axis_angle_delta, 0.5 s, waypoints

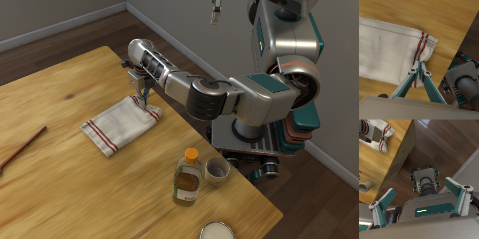R 342 39 358, 0 0 -100, 0 -100 0, 144. L 588 234 32, 2 3 -100, -65 -76 -4, 3. Camera 416 988 877, 1 -63 -78, -99 -9 6

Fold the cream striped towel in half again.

right position: -0.1 0.0 0.0; gripper: 14.4
left position: 1.0 1.2 3.5; rotation: -0.12 -0.60 0.79 0.5; gripper: 0.0
